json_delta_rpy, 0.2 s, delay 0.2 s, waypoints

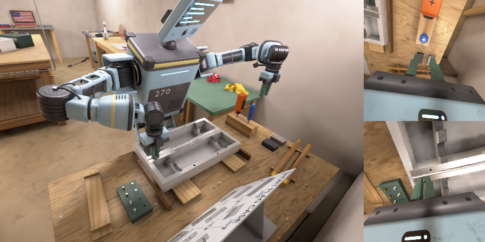R 379 -250 96, 1 1 -100, 0 100 1, 8. L 437 377 273, 0 -1 -100, -1 100 -1, 28. Base. Camera 887 -519 643, -66 52 -54, 59 81 6

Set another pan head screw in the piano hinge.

{"right": {"position": {"x": 0.7, "y": -1.3, "z": 9.5}, "rotation": {"roll": -0.1, "pitch": 0.3, "yaw": -0.1}, "grip": 0.15}, "left": {"position": {"x": -0.3, "y": 0.0, "z": -0.2}}, "base": {"forward": -0.1, "left": 0.1, "turn_left": 0.0}}
